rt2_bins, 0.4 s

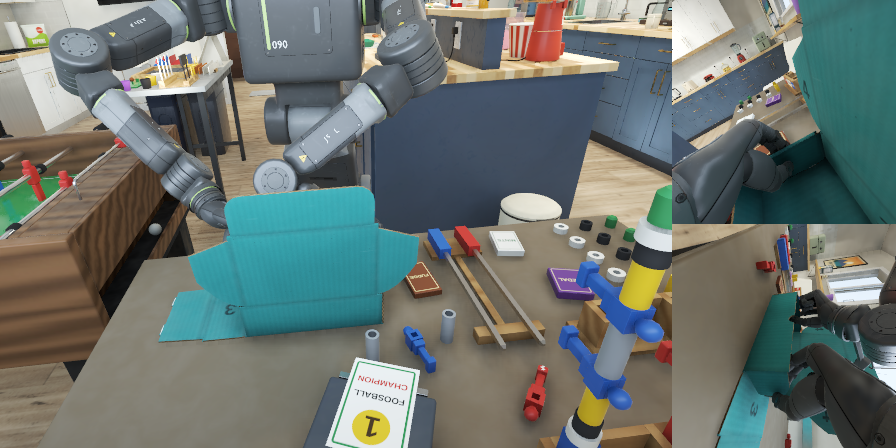R 526 -34 50, 71 13 -69, -3 99 15, 14, tips 15 32 124, 24 60 125, 7 61 125, -10 41 63, -21 38 56. L 512 177 46, 19 25 -95, 15 -96 -22, 3, tips 17 -42 122, 24 -61 125, 5 -60 125, -10 -43 56, -22 -42 51. Base. Camera 1056 201 450, -87 -12 -48, -11 99 -5

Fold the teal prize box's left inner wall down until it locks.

0 133 128 130 128 119 128 202 128 125 128 128 131 128 128 130 128 127 128 129 128 128 129 128 128 128 128 128 128 255 128 128 128 128 128 128 128 128 128 128 128 128 128 128 128 128 128 128
